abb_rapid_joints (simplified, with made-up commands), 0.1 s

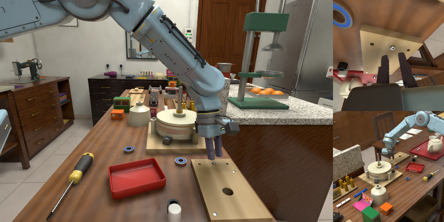R joints 26 66 9 65 -47 55 -105, 666 -296 53, -1 -27 -96, 100 -2 0, 19. Torso joints 582. Base. Camera 323 -576 312, 53 79 -31, 84 -55 2
MoveAbsJ [26.2,66.4,9.0,65.3,-46.8,55.3,-104.7], v10, fine, tool0;
g_MoveTo 18.8;
Set_torso [582.4];
Set_base [0.0,0.0,0.0];

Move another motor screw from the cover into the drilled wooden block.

MoveAbsJ [23.8,62.8,6.8,71.1,-44.8,55.6,-94.5], v300, fine, tool0;
Set_base [-0.1,-0.1,0.0];
